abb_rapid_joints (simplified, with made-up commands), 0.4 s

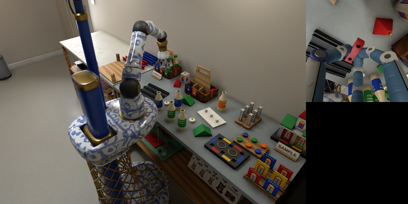R joints -39 42 -11 81 2 59 105, 527 264 147, 3 -9 -100, 25 -96 10, 8, tips 0 -19 147, 7 6 144, -5 6 145. Torso joints 593. Base. Camera -421 -855 947, 47 64 -60, 79 -62 -4
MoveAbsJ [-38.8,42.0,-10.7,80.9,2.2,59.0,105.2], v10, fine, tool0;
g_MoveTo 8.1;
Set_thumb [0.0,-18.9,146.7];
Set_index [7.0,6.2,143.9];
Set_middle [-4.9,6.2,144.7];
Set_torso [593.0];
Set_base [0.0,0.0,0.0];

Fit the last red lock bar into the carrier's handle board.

MoveAbsJ [-30.9,44.9,-13.5,75.1,2.6,62.5,101.6], v300, fine, tool0;
g_MoveTo 0.2;
Set_thumb [0.0,-6.9,141.3];
Set_index [0.3,0.2,139.6];
Set_middle [3.5,-2.0,138.8];
Set_base [0.0,-0.1,0.0];
